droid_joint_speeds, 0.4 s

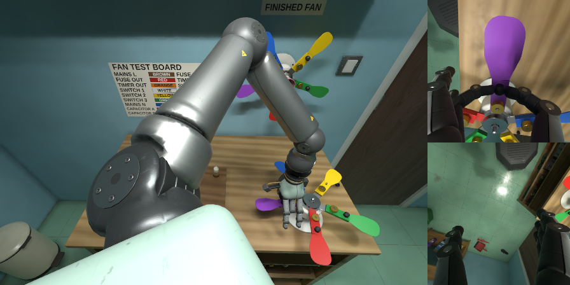R joints -37 144 47 102 -76 38 54, 521 -270 415, 0 0 -100, 0 100 0, 126, tips 0 -75 145, 23 74 147, 0 74 147, -23 74 147. L joints -64 142 29 111 -41 6 43, 479 287 110, 1 -3 -100, 36 93 -2, 15, tips 0 18 128, 23 -82 143, 0 -14 131, -23 -82 143. Torso joints 830. Base. Head 64 42. Camera 92 75 742, 32 66 -67, 90 -44 0

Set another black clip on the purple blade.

[0.00, 0.00, 0.00, 0.01, 0.00, 0.00, 0.00, 0.00, 0.000, 0.000, 0.000, 0.000, 0.000, 0.000, 0.000, 0.000, 0.000, 0.000, 0.000, 0.000, 0.18, -0.03, 0.00, 0.10, -0.08, 0.08, 0.01, 0.78, 0.000, 0.019, 0.000, 0.000, -0.025, -0.012, 0.000, -0.022, -0.001, 0.000, -0.025, -0.015, 0.000, 0.000, 0.000, 0.000, 0.00, 0.00]
